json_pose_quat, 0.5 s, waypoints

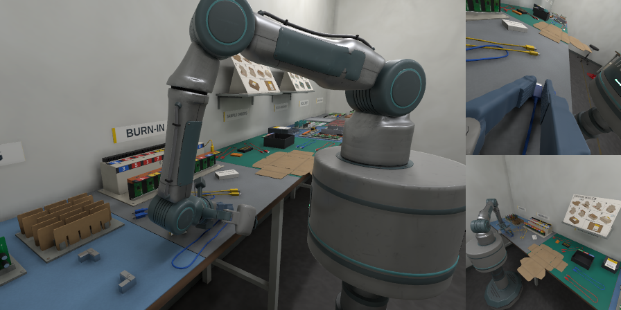R 377 157 821, 7 -92 -39, -99 -12 10, 14. Base. Camera -16 713 1177, 54 -80 -27, -83 -56 0
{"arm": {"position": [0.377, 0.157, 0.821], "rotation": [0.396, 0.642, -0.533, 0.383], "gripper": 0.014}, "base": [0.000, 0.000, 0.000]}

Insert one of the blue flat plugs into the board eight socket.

{"arm": {"position": [0.384, 0.159, 0.886], "rotation": [0.390, 0.634, -0.585, 0.322], "gripper": 0.000}}
